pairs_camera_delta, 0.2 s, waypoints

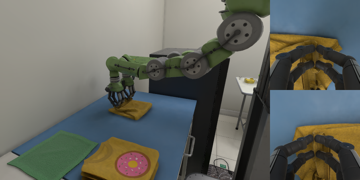R -48 52 1110, 5 94 33, 86 12 -49, 0, tips 19 -9 144, 18 7 143, -18 8 144, -18 -8 144. L -113 89 999, 4 94 33, -86 -13 49, 0, tips 18 9 144, 18 -7 143, -18 -8 144, -18 8 144. Base. Camera 488, -1 -94 -35

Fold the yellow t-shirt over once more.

R: position x=-5 y=-2 z=+2 rotation rx=+0.0 ry=-0.1 rz=+0.3 grip=+18 thumb thumb_x=+0 thumb_y=-8 thumb_z=+2 index index_x=+0 index_y=+11 index_z=+4 middle middle_x=+0 middle_y=+9 middle_z=+3 ring ring_x=+0 ring_y=-9 ring_z=+3 | L: position x=-2 y=+4 z=+2 rotation rx=-0.1 ry=+0.0 rz=-0.1 grip=+18 thumb thumb_x=+0 thumb_y=+8 thumb_z=+3 index index_x=+0 index_y=-11 index_z=+4 middle middle_x=+0 middle_y=-9 middle_z=+3 ring ring_x=+0 ring_y=+9 ring_z=+3 | base forward=+0 left=+0 turn_left=+0.0
